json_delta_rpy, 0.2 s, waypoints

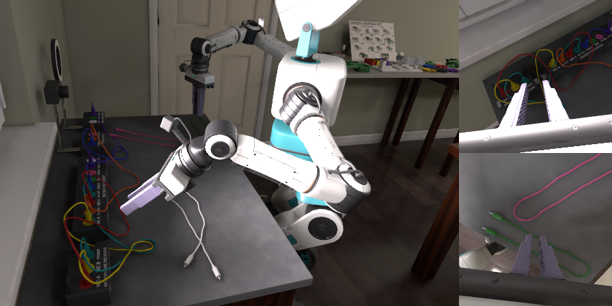R 452 -36 849, 0 -1 -100, 84 -54 1, 15. L 352 648 901, 70 10 -71, 14 -99 -1, 30. Base. Camera 22 1183 1370, 20 -86 -47, -96 -27 9

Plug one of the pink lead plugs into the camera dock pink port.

{"right": {"position": {"x": -22.2, "y": 41.2, "z": -30.0}, "rotation": {"roll": 0.5, "pitch": -0.1, "yaw": 8.0}}, "left": {"position": {"x": 20.0, "y": -33.0, "z": 25.1}, "rotation": {"roll": -1.7, "pitch": 8.0, "yaw": -13.1}}, "base": {"forward": 0.0, "left": 0.1, "turn_left": 0.0}}
